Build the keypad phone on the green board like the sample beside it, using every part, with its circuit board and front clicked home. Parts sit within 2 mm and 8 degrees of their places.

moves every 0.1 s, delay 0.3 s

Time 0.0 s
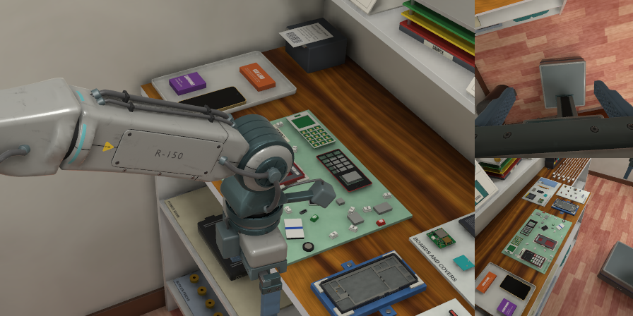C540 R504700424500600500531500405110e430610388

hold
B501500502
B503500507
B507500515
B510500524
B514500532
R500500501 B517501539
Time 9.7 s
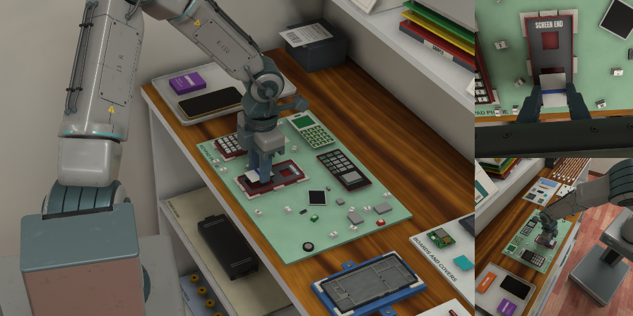C540 R512765557500600500545500411033e456642535

R501506499
R501512499
R501511499
R501506500
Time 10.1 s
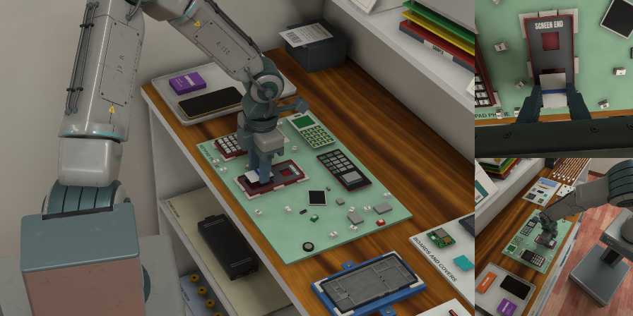C540 R512765557500600500545500411033e456643535

hold
R500501500500500500510
hold
hold
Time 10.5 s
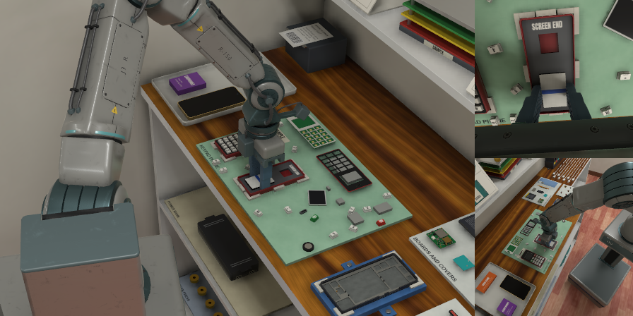C540 R512769557500600500545500411033e458645536

R500498500500500500495
R500497500
R499496500
R499498500500499500477
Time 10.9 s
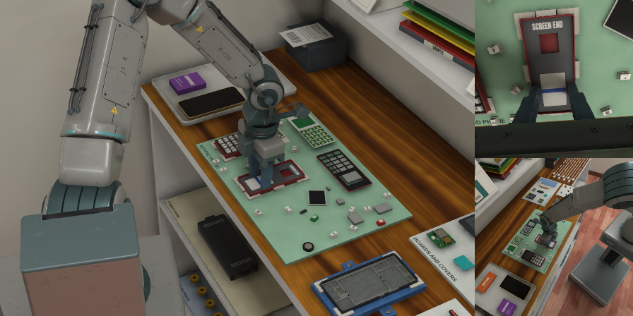C540 R512769557500600500545500411038e458645536

R500499500
hold
hold
hold
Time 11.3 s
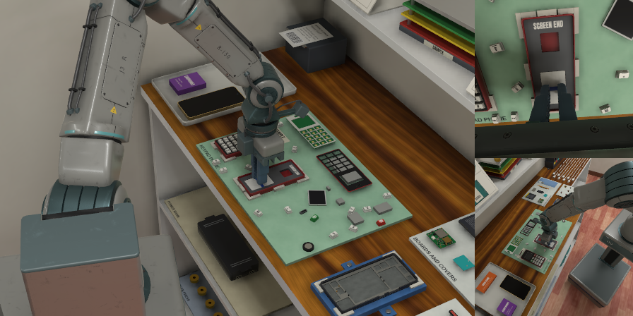C540 R512768557500600500545500411010e457644536

R500503500
R500506500
R500506500
R500501500
R500493500
R500486498500501500519
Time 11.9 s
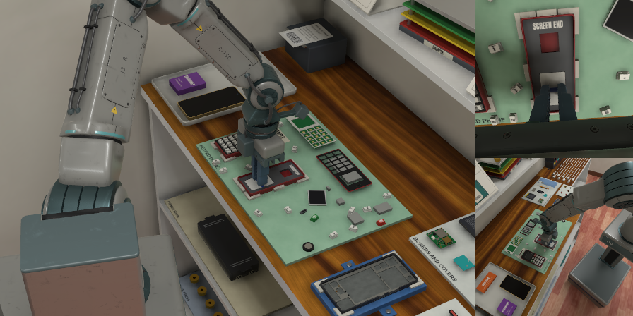C540 R512769557500600500545500411010e458645536

R504484489
R511488477
R520493461e515490487
R525496450
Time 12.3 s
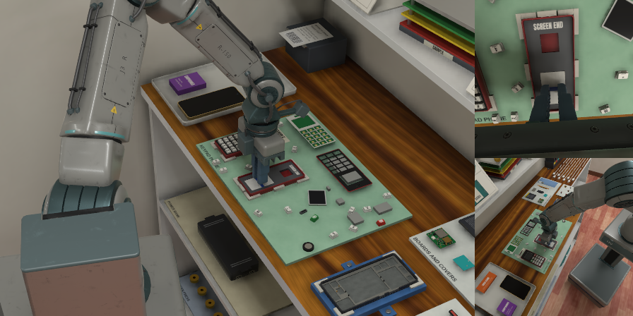C540 R512767557500600500545500411022e457643535

R526498444
R527499443
R527502443
R525505446
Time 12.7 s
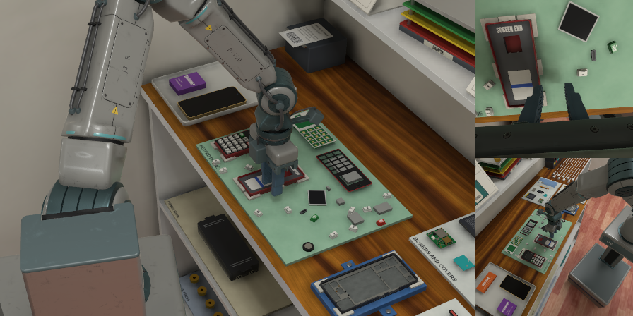C540 R519763542500600500545500411029e463639529

R520507456
R514507470
R507506485
R502505495
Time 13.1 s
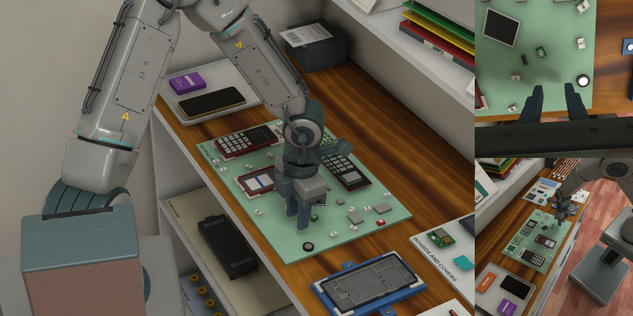C540 R530764519500600500545500411029e477636520

hold
hold
hold
R500506500e502505505
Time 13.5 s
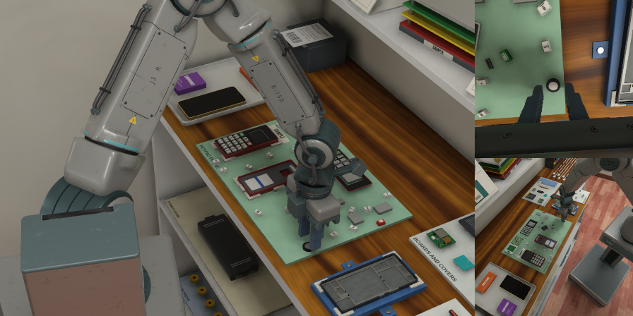C540 R534767511500600500545500411029e484636517

R500511500
R500511501
R500506501
hold
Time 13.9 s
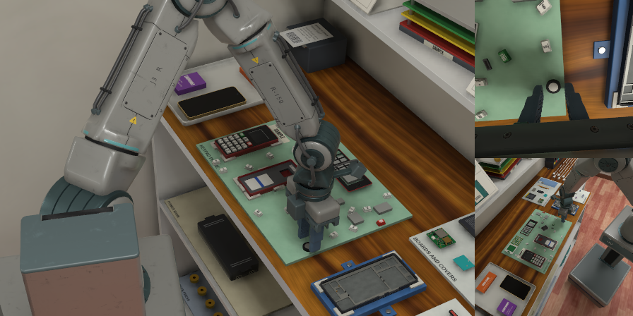C540 R534768511500600500545500411029e484637518

R500500500500500500489
hold
hold
R500500500500500500496
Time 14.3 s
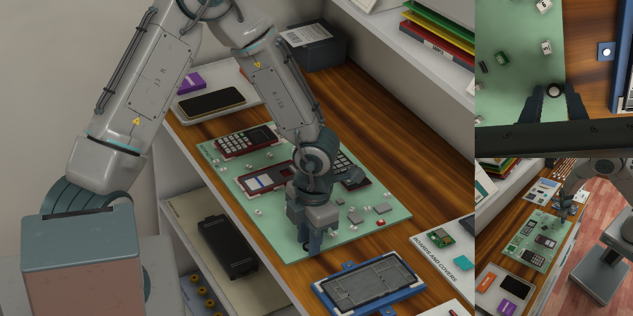C540 R534771511500600500545500411027e486639519

R500498500
R500490500
R499482502
R498483513
R496489526
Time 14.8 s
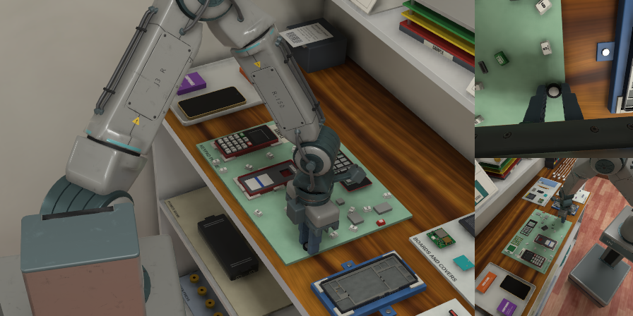C540 R534769511500600500545500411020e485638519

R494494545
R492496558
R491497564
R491499565e476517526
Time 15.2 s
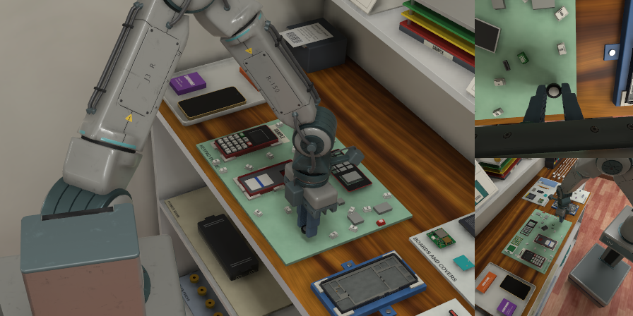C540 R533764518500600500545500410020e479636520

R491500565e478520526
R491502563
R493504550
R495505534
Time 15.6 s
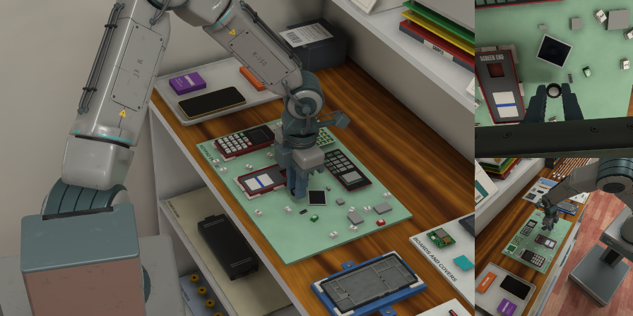C540 R529763548500600499545500410020e467644533

R498504517
R499503506
R500503500
hold
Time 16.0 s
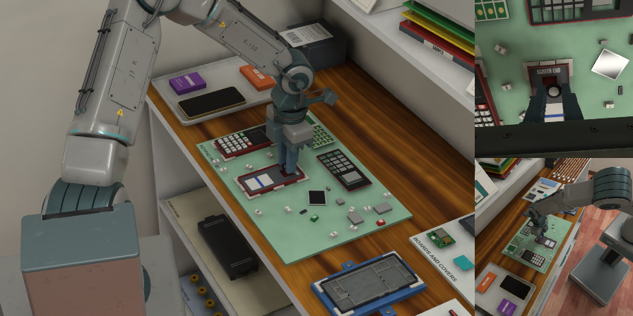C540 R526765564500600500545500411020e464649538

hold
hold
R500505500
R500511500
R501511500
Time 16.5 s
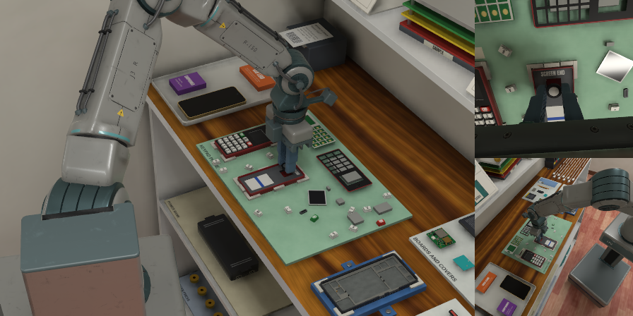C540 R526766564500600500545500411020e464650539

R501506500
hold
R499500500500500500510
R500500500500500500506
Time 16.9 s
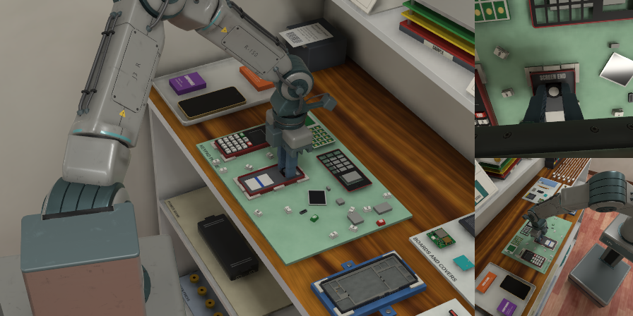C540 R527769564500600500545500411020e465652540

hold
hold
R500499500
R499493500
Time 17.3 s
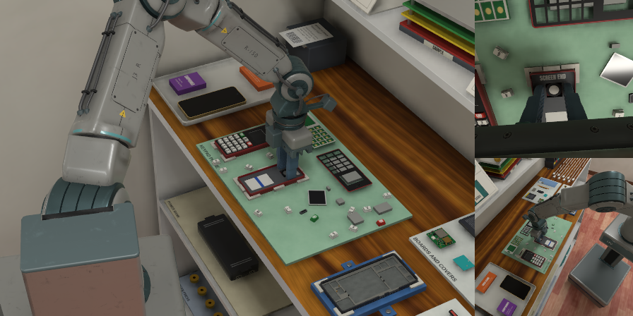C540 R527769564500600500545500411026e466652540

R499487499500500500533
R497488498
R495494497
hold
hold
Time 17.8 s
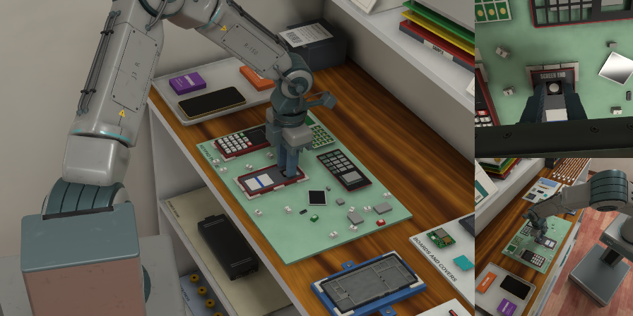C540 R526766564500600500545500411047e464650539

hold
hold
R500499500
hold
hold
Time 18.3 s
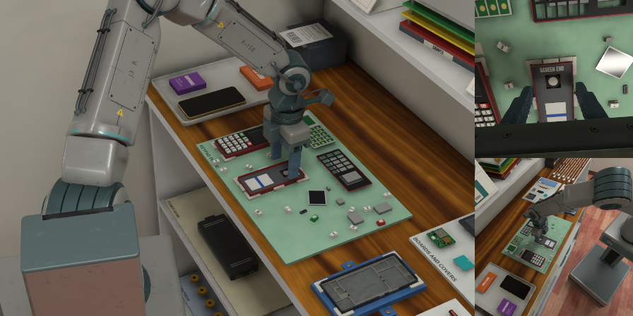C540 R525765563500600500545500411059e464649538

hold
R504498509500489500504
R509495519500476500500
R515495532500462500500e514511504
R519498540500451500500e520518506
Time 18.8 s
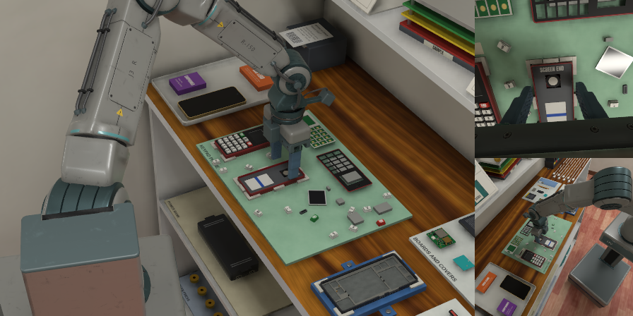C540 R526765564500600500549500413063e464649538

R520502545500446500500
R521504546500445500500
R521504546500445500500
R519503544501447500500
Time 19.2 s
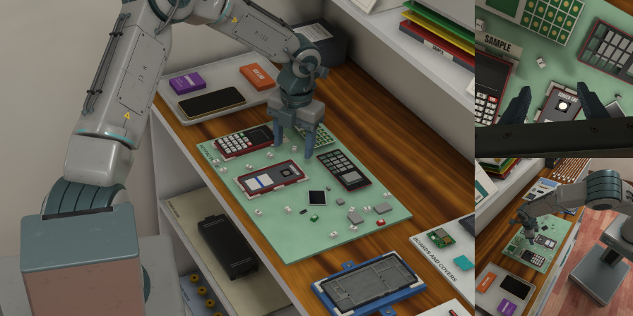C540 R532764578500600500588500452063e469653539

R516503535501457500500
R511503524501470500500
R505504513501484500500
R501503505
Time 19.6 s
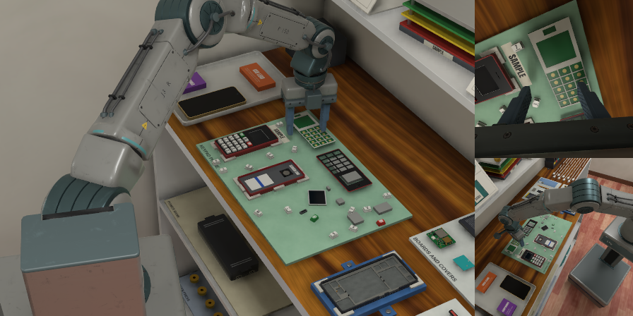C540 R539765596500600499597500526063e482666542

hold
hold
R500500500
hold
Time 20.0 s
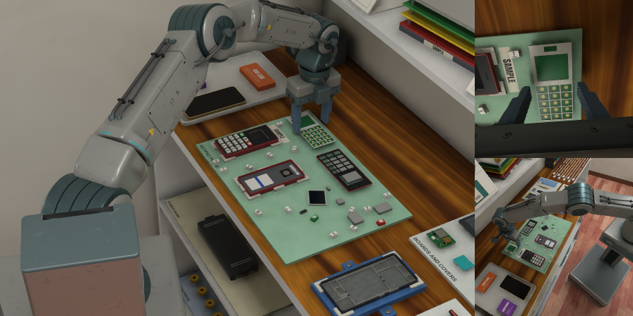C540 R542766601500600500589500545063e486673542

R500501500
R500504500
R500507500
R500507500
R500505500
hold
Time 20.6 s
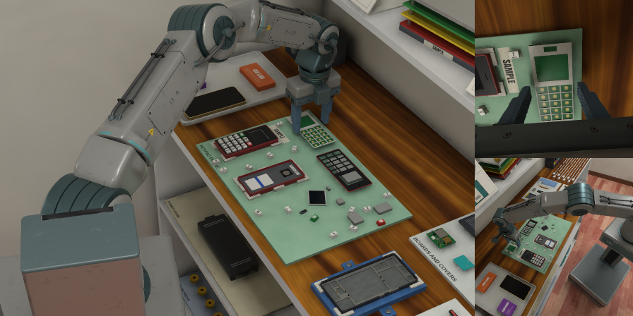C540 R542767601500600500589500545063e486673542

R500501500500500500488
hold
hold
hold
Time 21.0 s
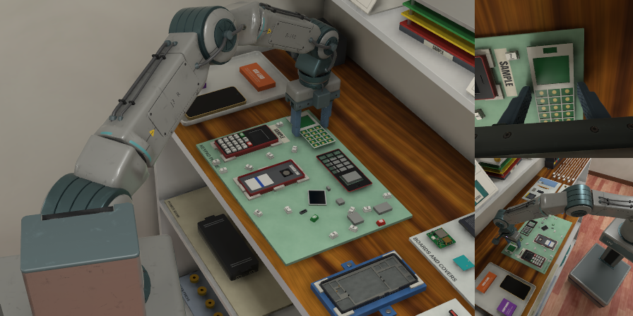C540 R542769601500600500589500545062e487674542

R500499500500500500496
R500493500
R499486498500502500500
R495487490500511500500e488483499
R488492479499523500500
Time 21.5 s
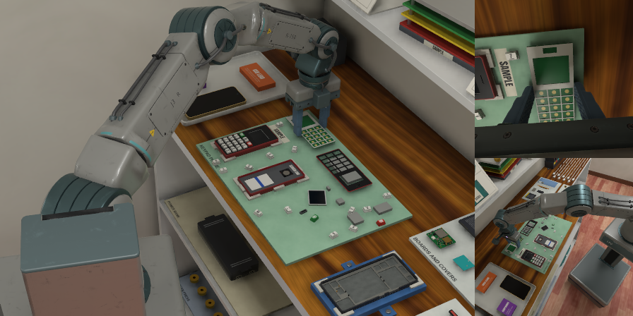C540 R542769601500600500589500545055e487674542

R480495467499537500500
R474495456500548500500
R471495450500554500500
R471496449499555500500
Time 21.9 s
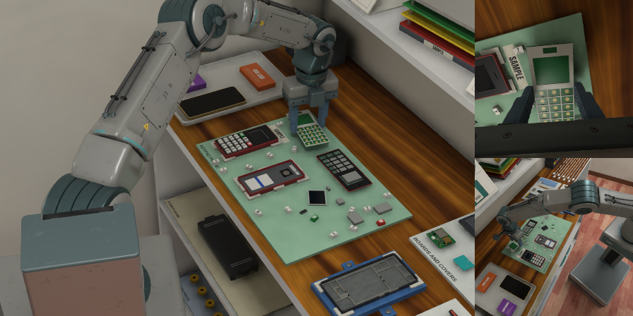C540 R538765595500600500597500524055e483668542

R471499450499555500500e466476494
R472502452499553500500e469481495
R477503461499543501500e477487496
R484504473500531501500
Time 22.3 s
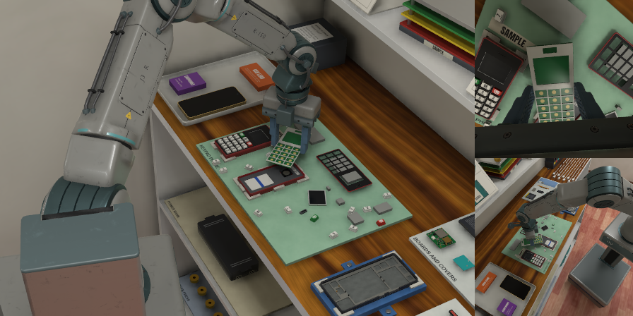C540 R527763575500600500586500449055e470652538

R493505486500516500500
R497504495
hold
hold
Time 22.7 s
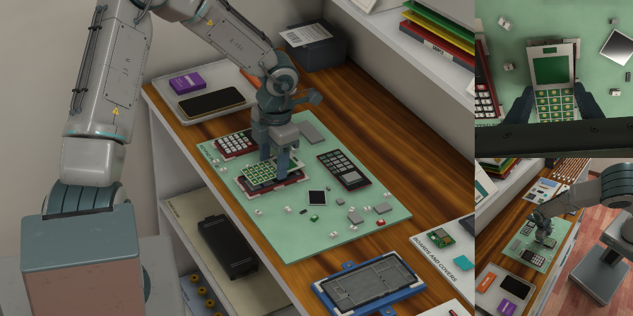C540 R519765560500600500545500411055e459645536

hold
R500504500
R500508500
R500508501
R500505501
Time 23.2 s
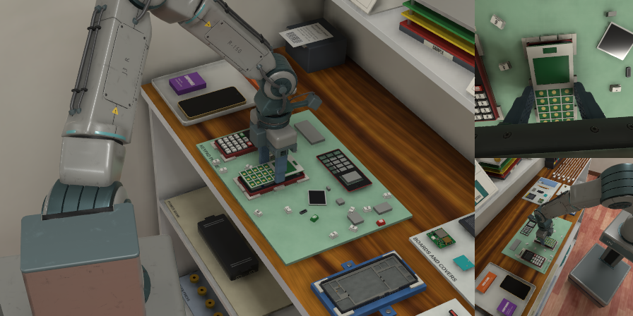C540 R518765560500600500545500411055e460646537

R500502500
hold
hold
R500500500500500500510
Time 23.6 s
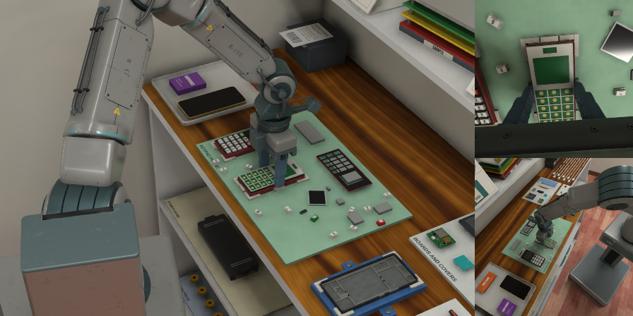C540 R518768560500600500545500411055e461647538

R500500500500500500507
hold
hold
R500499500
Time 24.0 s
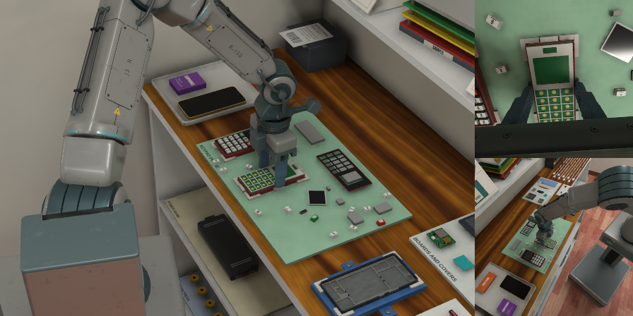C540 R518768560500600500545500411063e461647538

R500496500
R500495500500500500464
R500496499
R500498499
R500499500
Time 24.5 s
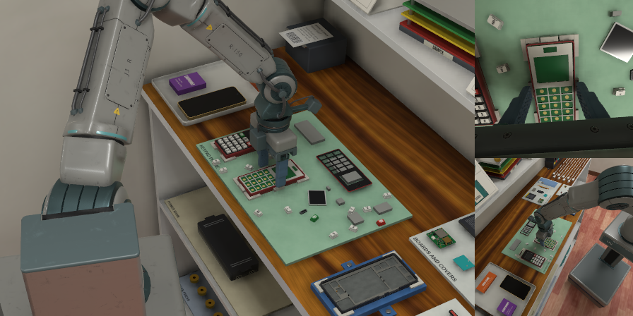C540 R519767560500600500545500411047e460647537

hold
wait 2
R500503500
R500506500
R500508500
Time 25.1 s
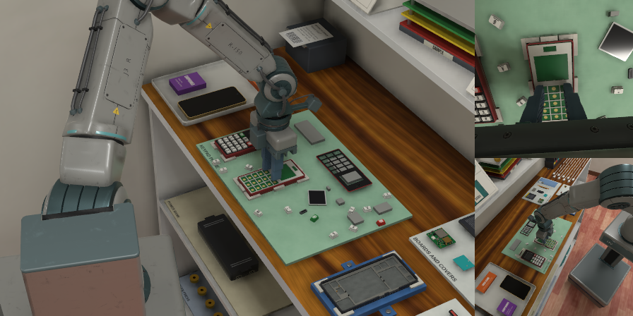C540 R518767560500600500545500411026e460646537

R500509500
R500510500
R500514500
R500517500
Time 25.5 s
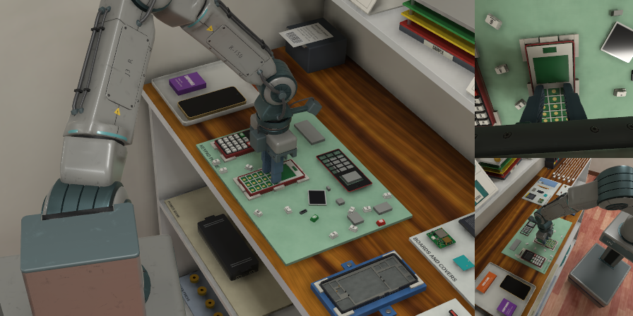C540 R519768560500600500545500411026e461648538

R500518500
hold
hold
hold
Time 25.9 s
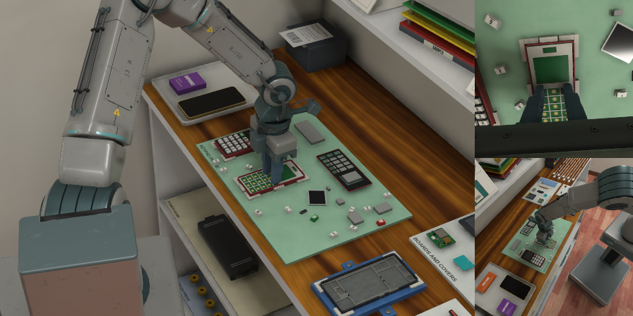C540 R519769560500600501545500411026e461648538

R499517500
R499511500
R499504500
R499499500
R500495500
R500493500
R500494500
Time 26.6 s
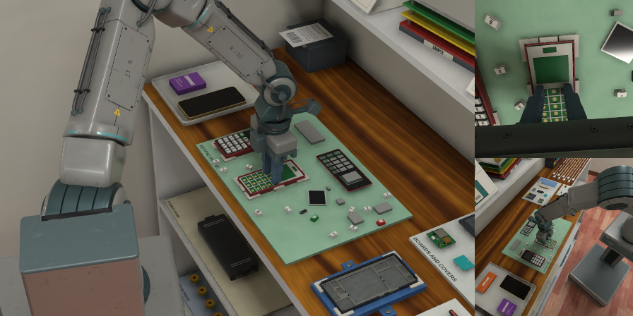C540 R519769560500600500545500411026e461648537

hold
R500499500
hold
hold
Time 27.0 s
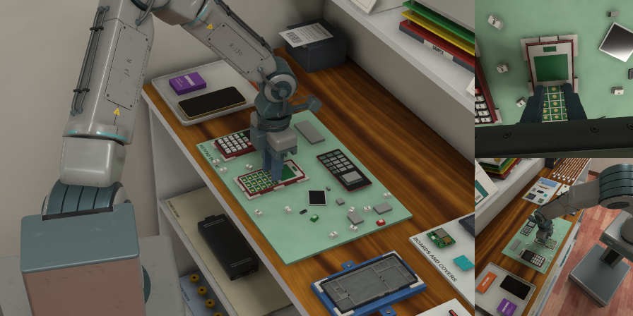C540 R519767560500600500545500411026e460646537

R504497494500488500496
R508494487500474500500
R513493478500458500500e520486483
R517495472500447500500
R519498469500442500500
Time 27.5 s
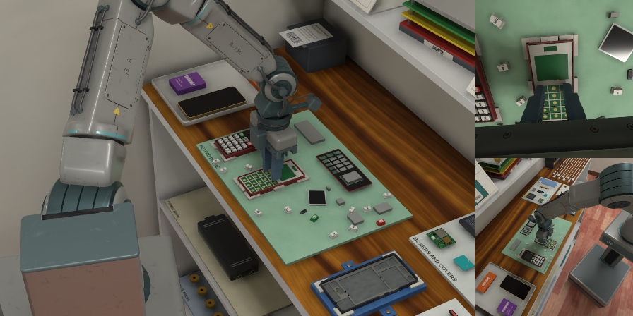C540 R519766559500600500555500416022e463644534

R520499468500440500500
R519501469499440500500
R518503470499442500500
R514505476500453500500
